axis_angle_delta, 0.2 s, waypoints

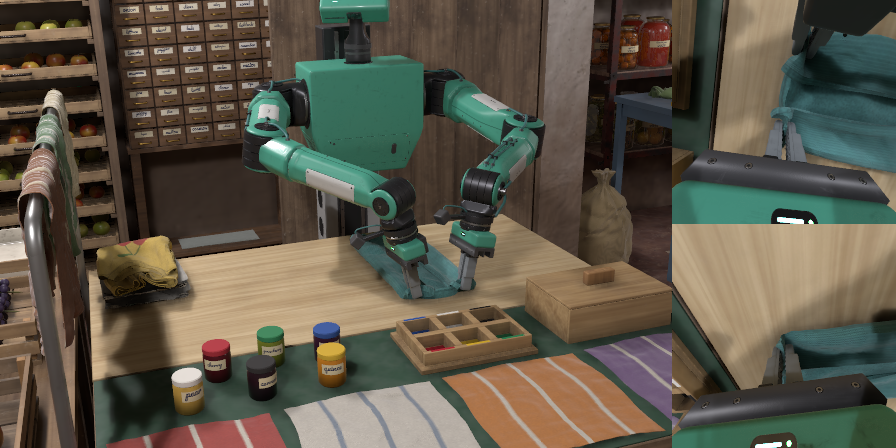R 773 -87 799, 2 21 -98, -100 -9 -4, 6. L 769 25 799, 5 -20 -98, -100 -9 -4, 6. Base. Camera 2206 -581 1462, -92 21 -32, 24 97 -4

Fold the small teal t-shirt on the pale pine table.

right position: -0.1 0.0 1.3; rotation: 0.19 0.98 0.01 0.3; gripper: 0.6
left position: -0.1 0.1 1.3; rotation: 0.89 -0.21 0.40 0.2; gripper: 0.4
base: 0.0 0.0 0.0
